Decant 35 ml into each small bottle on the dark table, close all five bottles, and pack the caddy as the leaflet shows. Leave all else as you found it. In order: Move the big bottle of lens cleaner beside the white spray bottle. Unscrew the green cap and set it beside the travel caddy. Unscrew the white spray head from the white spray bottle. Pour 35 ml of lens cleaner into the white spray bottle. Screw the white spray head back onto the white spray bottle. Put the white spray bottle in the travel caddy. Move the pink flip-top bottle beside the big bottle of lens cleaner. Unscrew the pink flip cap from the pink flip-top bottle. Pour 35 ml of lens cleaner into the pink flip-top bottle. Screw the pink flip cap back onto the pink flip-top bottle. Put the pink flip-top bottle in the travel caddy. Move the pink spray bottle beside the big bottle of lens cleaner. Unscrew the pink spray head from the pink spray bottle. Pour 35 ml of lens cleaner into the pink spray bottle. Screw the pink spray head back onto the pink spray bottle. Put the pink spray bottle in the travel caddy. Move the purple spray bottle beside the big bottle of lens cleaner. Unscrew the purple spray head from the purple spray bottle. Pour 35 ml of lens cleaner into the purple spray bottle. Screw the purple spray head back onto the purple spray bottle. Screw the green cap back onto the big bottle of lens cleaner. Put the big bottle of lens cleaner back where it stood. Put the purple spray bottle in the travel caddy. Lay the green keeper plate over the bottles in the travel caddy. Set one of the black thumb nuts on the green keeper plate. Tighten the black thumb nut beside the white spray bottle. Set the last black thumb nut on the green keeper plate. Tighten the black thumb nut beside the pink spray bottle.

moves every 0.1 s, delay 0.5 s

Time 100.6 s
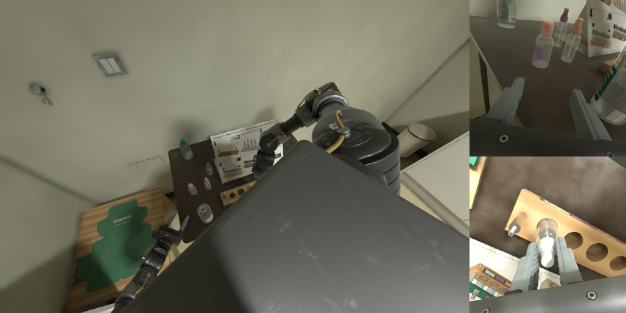C554 R532696348500600500453500412033e575583365 L433706308530522593595500469058e413639201 E456554

R497468499
R491465499500499500500
R478473498e482491509
R463484497500498499500
R451493497499498499500
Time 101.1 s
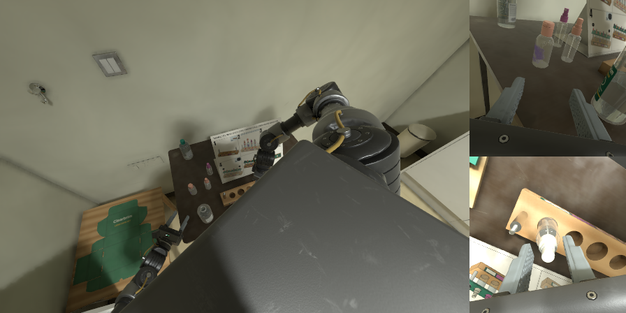C554 R532693349499600500453500412046e576582365 L433706308530522593595500469058e413639201 E456554

R446496497499498499500
R444496496500498500500
R445496495500498500500
R445496496500498500500
R445497496500498500500e444502499
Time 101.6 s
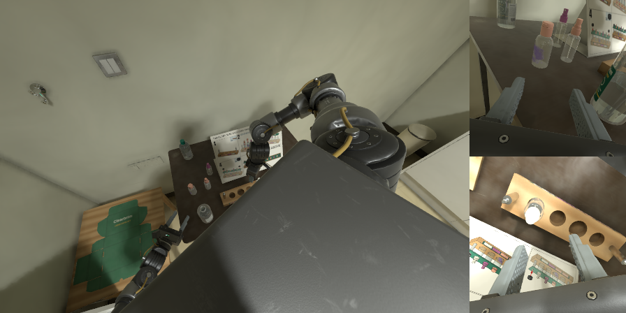C554 R518680347500600500455500411053e566578370 L433706308530522593595500469058e413639202 E456554

R445499496501498500500
R445502496501497500500
R445505495
R446508496500498500500
R448512496500498500500
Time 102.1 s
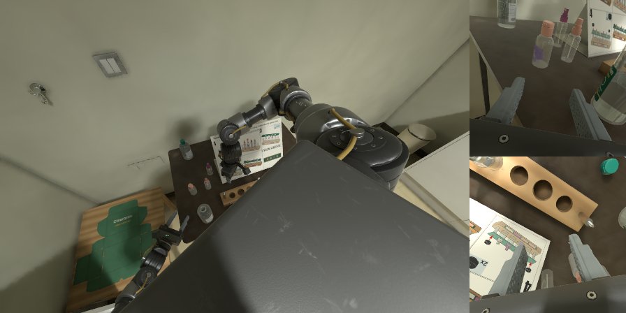C554 R492678346500600499458499409053e543582372 L433706308530522593595500469058e413639202 E456554

R448516496500498501500
R452519496500498501500
R456520497500498500500e458508474
R465517498501498500500
R474512498
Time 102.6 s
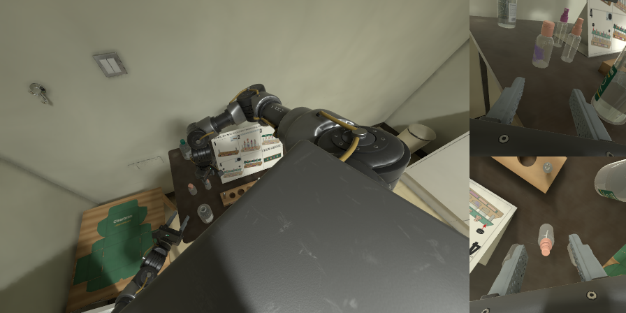C554 R461681344500600500462500408053e511586365 L433706308530522593595500469058e413639202 E456554

R488506499
hold
R501500501
hold
R500501500500498500500
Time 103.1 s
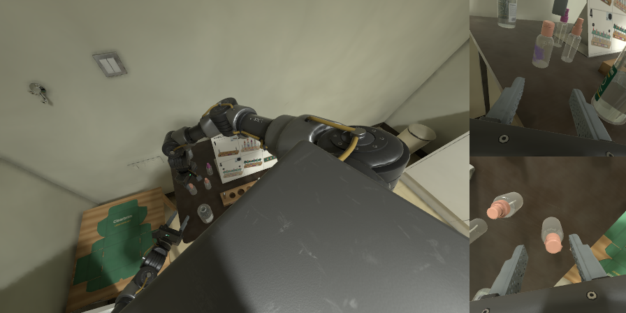C554 R442690342501600500464500407053e494589354 L433706308530522593595500469058e413639202 E456554

R500502500500490500500
R499504500500480500500
R499507500500470500500
R499510500500464500500
R500512500500463500500e492498495
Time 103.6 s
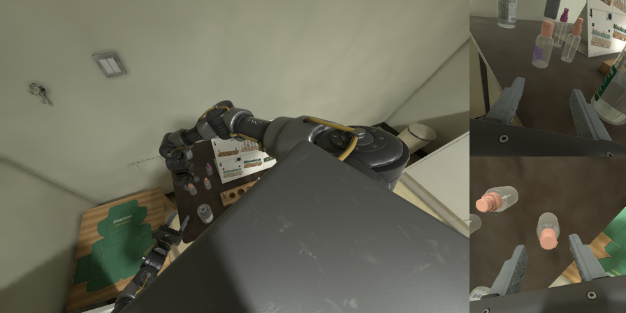C554 R440691342500600500465500406053e491590352 L433706308530522593595500469058e413639201 E456554

R500513500500467500500e491498494
R500513500500476500500
R500511500500486501460
R501506500500494501500
hold
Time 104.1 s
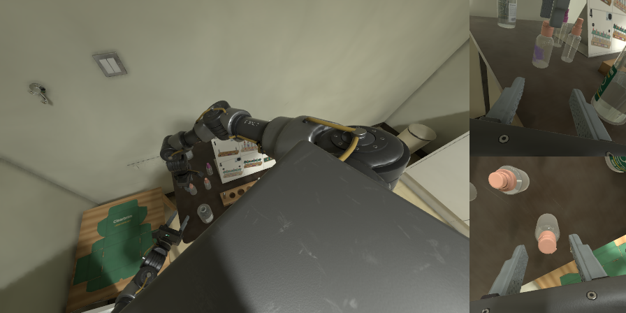C554 R439695342500600500516500401053e488589350 L433706308530522593595500469058e413639201 E456554

hold
hold
hold
hold
R500500500
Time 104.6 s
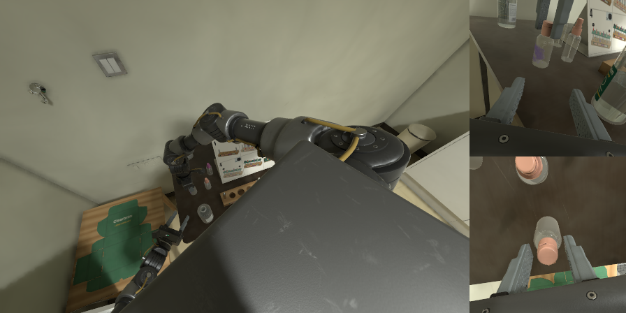C554 R440699342500600500540500408026e486590348 L433706308530522593595500469058e413639201 E456554

hold
hold
R500491498500505499500
R499482494500510499500
R497481485500518500500
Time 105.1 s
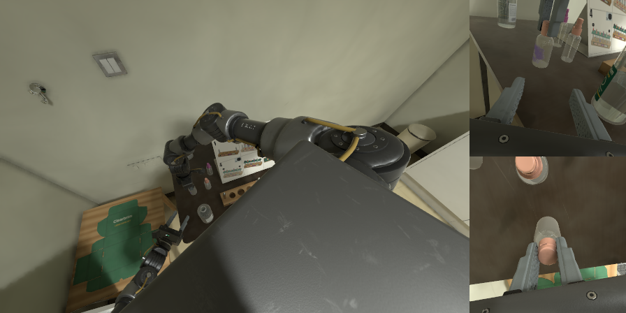C554 R440699342499600500540500408022e487590348 L433706308530522593595500469058e413639202 E456554

R496487473500525500500
R494493461500532500500
R493498454500536500500e491512485
R493501456500535500500e490514482
R494502463500530500500 L500500501
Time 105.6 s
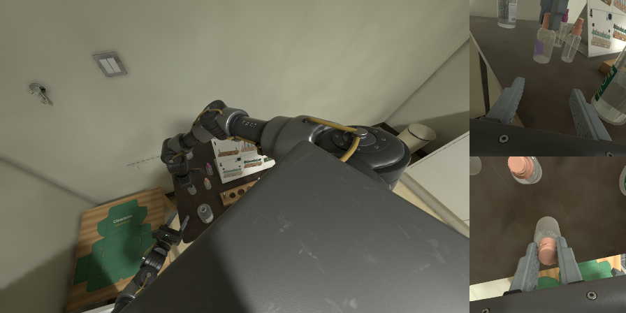C554 R439695340500600500531500405022e487589349 L433706308530522593595500469058e413639201 E456554

R496509475500523500500 L502502507
R498516487500516500500 L505504515
R500518496499510500500 L507505521
R500514500500505500500 L508505524
R501508500 L507505521
